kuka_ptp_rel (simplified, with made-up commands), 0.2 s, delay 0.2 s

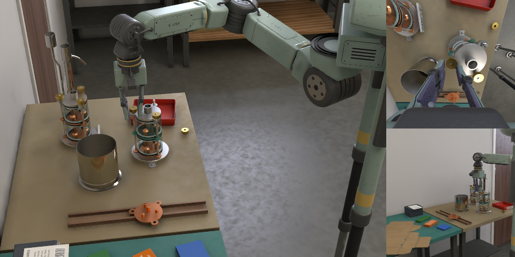R joints 43 101 -84 94 -79 95 -60, 754 48 170, 0 0 -100, -92 -39 0, 25. Torso joints 580. Base. Camera 267 1300 1026, 20 -80 -57, -97 -24 0

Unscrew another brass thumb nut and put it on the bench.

PTP_REL {A1 0.27, A2 0.45, A3 -0.31, A4 -0.04, A5 0.50, A6 -0.28, A7 7.02}
